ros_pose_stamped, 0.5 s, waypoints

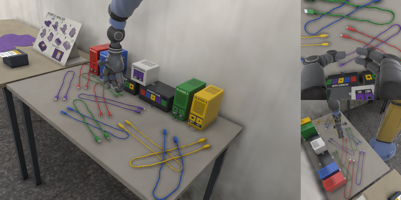R 518 -661 125, -1 0 -100, 84 55 -1, 22, tips 0 -23 159, 15 22 160, -15 22 160. Base. Camera -518 -732 673, 86 -9 -50, -4 -99 11
pose: {position: {x: 0.5181, y: -0.6608, z: 0.1251}, orientation: {x: -0.475, y: -0.880, z: 0.002, w: 0.006}}
gripper: {position: 0.0222}
thumb: {thumb_x: 0.0000, thumb_y: -0.0232, thumb_z: 0.1586}
index: {index_x: 0.0152, index_y: 0.0216, index_z: 0.1598}
middle: {middle_x: -0.0152, middle_y: 0.0216, middle_z: 0.1598}
base: {forward: 0.0000, left: 0.0000, turn_left: 0.000}

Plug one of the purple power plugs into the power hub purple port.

pose: {position: {x: 0.5580, y: -0.7793, z: 0.0478}, orientation: {x: -0.697, y: -0.717, z: 0.000, w: 0.003}}
gripper: {position: 0.0225}
thumb: {thumb_x: 0.0000, thumb_y: -0.0234, thumb_z: 0.1587}
index: {index_x: 0.0152, index_y: 0.0218, index_z: 0.1599}
middle: {middle_x: -0.0152, middle_y: 0.0218, middle_z: 0.1599}
base: {forward: -0.0001, left: 0.0000, turn_left: 0.000}
